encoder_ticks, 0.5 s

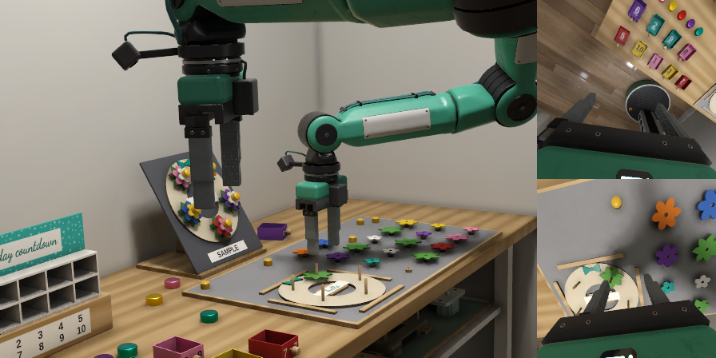R joints 2 28 -23 95 26 -85 47, 443 -292 71, 0 0 -100, -41 -91 0, 63. L joints 30 63 -44 116 64 -91 43, 467 363 310, 0 0 -100, 0 -100 0, 110. Torso joints 945. Base. Camera 236 1247 483, 19 -96 -18, -98 -19 -4
2067,2362,1783,3129,2341,1077,2584,63,2390,2764,1544,3370,2781,1017,2534,110,945,0,0,2048

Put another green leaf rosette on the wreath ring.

1983,2481,1874,3118,2448,1156,2506,63,2390,2764,1544,3370,2781,1016,2533,110,945,0,0,2048
